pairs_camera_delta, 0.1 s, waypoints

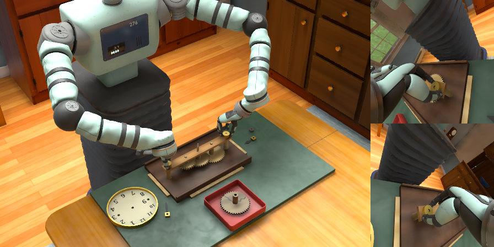R -58 135 1672, 3 78 63, 18 -62 76, 11, tips 13 23 104, 14 55 105, 6 37 53. L 149 36 1783, 2 78 63, 100 -1 -2, 11, tips 13 -24 104, 12 -56 106, 5 -38 52. Base. Camera 1264, -3 -77 -63

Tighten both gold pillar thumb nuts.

R: position x=-1 y=+0 z=+0 rotation rx=+0.9 ry=+27.5 rz=+22.1 grip=-11 thumb thumb_x=+2 thumb_y=+15 thumb_z=-5 index index_x=+1 index_y=-15 index_z=-5 middle middle_x=+0 middle_y=-1 middle_z=+1 | L: position x=-1 y=+0 z=+0 rotation rx=+1.5 ry=+28.3 rz=+22.5 grip=-11 thumb thumb_x=+0 thumb_y=-15 thumb_z=-4 index index_x=+3 index_y=+18 index_z=-6 middle middle_x=+0 middle_y=+0 middle_z=+1 | base forward=+1 left=-1 turn_left=+0.0
